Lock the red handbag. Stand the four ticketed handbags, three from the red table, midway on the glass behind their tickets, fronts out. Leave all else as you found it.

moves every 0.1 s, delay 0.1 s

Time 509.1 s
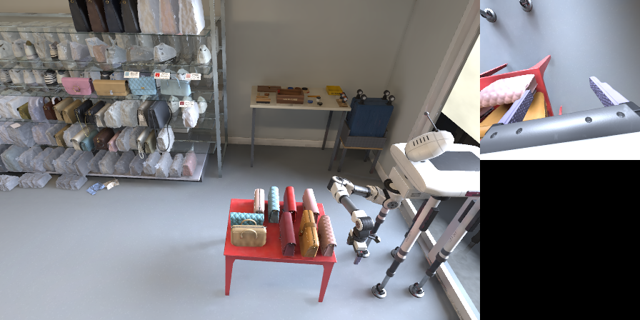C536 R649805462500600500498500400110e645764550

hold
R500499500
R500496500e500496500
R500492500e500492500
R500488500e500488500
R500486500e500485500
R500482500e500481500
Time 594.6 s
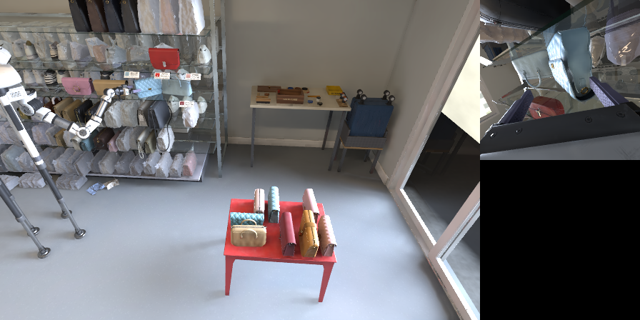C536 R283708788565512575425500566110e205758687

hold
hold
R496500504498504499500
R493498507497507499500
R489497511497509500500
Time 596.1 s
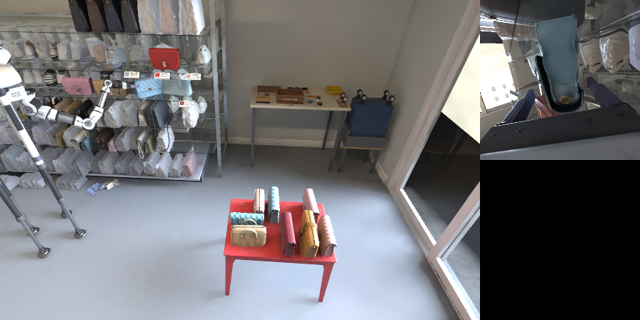C536 R286706803583519552446507584100e208748706

R519500512
R516500511
R514499509
R508500506
hold
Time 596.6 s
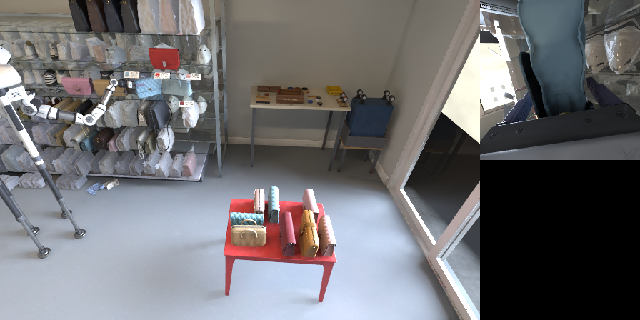C536 R294706808583519552446507584100e210743710

R500500500
R500500500500500500460
R500500500500500500460
R500500500500500500460
hold
R500500500500500500460
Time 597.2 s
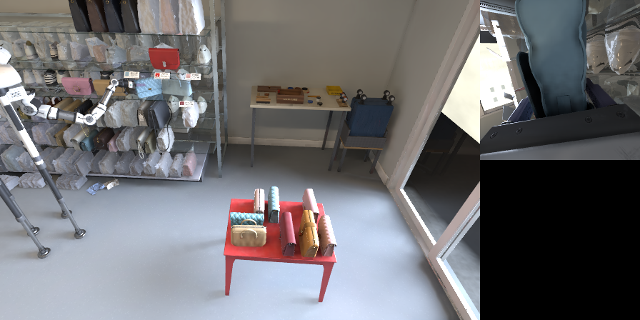C536 R294706808583519552446507584074e210743710

R500500500500500500460
R501501499500500500460
R501500499500500500490
R501500499500500500490
R501500499499501500490
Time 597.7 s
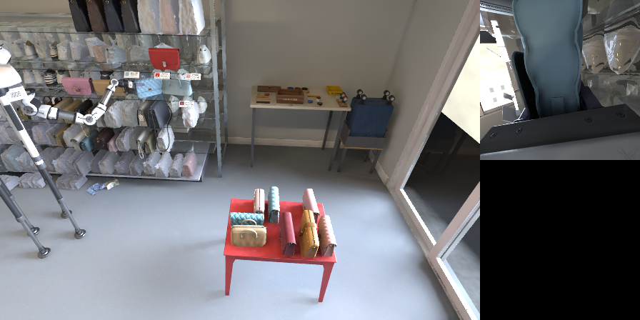C536 R294706808583519553445507583060e210743710

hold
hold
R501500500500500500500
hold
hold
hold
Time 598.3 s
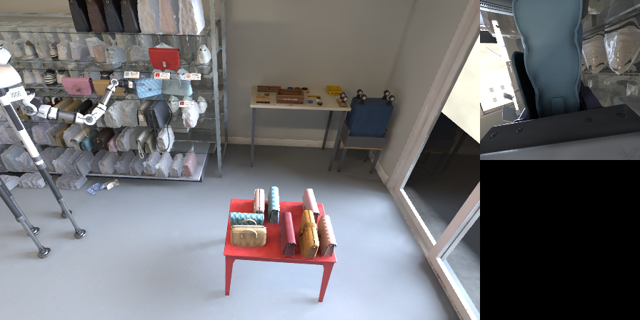C536 R294706808583519553445507583060e210743710

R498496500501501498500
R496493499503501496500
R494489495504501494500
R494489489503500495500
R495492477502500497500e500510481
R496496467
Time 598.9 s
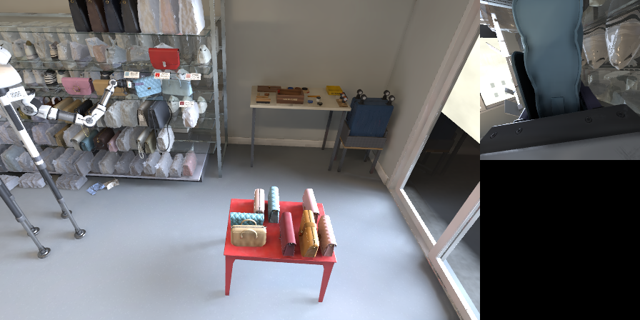C536 R292702805584513552447507584060e209746706

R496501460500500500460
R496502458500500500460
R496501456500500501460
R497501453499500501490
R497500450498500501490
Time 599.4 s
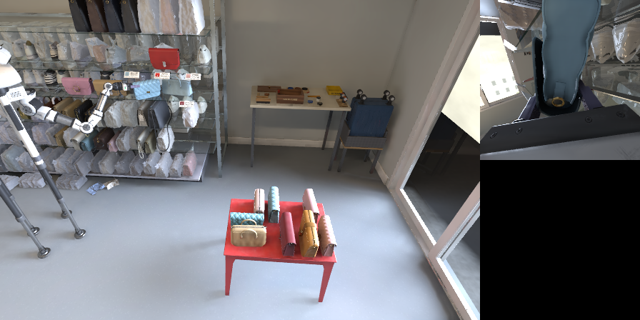C536 R289701784584511553446506584061e207755693

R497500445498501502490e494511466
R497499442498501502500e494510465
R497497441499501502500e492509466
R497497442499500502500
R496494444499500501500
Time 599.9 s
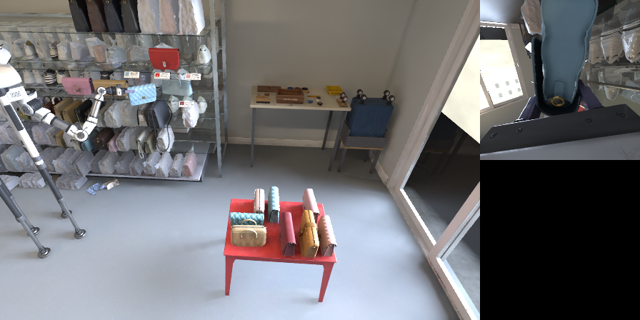C536 R287701757584516552446507584061e203760676

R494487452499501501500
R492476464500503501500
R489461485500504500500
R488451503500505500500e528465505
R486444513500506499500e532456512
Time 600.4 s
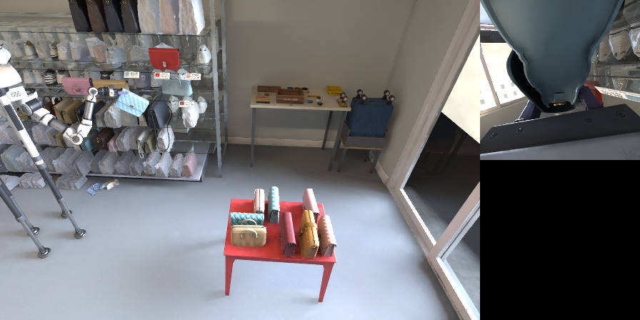C536 R283691739585519549449507586060e208753670

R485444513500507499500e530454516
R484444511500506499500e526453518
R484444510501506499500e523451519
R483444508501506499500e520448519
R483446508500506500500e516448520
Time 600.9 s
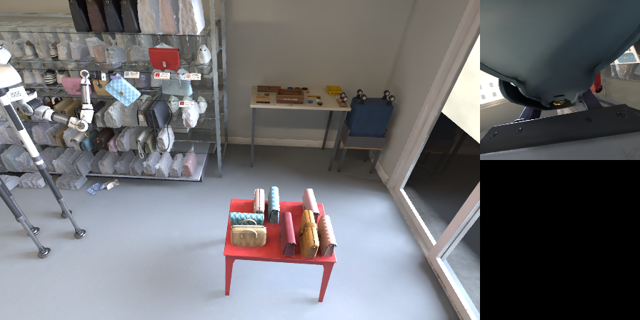C536 R276663745590518540459507591060e221728679

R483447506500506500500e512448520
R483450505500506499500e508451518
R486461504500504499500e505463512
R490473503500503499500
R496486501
